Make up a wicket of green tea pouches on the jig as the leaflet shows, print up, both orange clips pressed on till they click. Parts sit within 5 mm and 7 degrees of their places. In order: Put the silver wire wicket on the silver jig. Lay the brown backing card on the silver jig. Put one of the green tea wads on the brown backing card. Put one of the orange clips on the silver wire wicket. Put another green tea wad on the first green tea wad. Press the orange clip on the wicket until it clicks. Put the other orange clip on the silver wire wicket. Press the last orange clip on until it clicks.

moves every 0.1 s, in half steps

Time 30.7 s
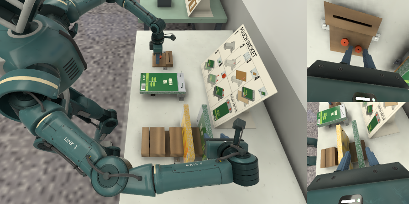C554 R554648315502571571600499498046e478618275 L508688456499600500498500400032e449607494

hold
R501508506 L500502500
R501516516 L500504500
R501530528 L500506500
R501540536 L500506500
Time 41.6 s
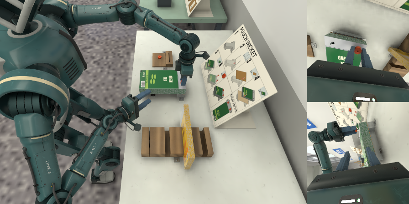C554 R499664373572507569500599490050e424665268 L537670395500600500499500400021e477605438

L500518500
hold
hold
L500502500500500500510
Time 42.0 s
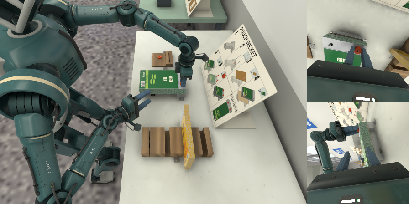C554 R499664373572507569500599490050e424665268 L537672395500600500499500400021e477606438

L500502500500500500509
hold
hold
L500496500
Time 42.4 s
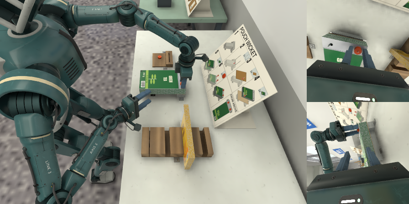C554 R499664373572507569500599490050e424665268 L537672395500600500498500400030e477606438

L500490500
L500484500
L500482500
L500488500
